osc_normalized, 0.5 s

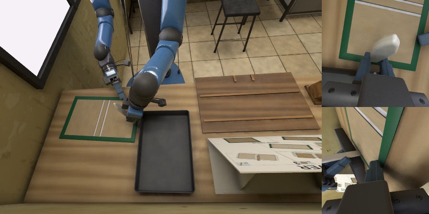R 503 49 16, 64 60 -48, -35 -33 -87, 0. L 602 147 60, 11 -41 -91, -97 -24 -2, 23. Base. Camera 807 391 620, -43 -22 -88, -30 95 -9

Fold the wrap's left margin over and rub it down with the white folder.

[0.000, 0.000, 0.000, 0.000, 0.000, 0.000, 1.00, -0.328, -0.017, 0.002, -0.252, -0.073, 0.120, 1.00, 0.000, 0.000, 0.000]
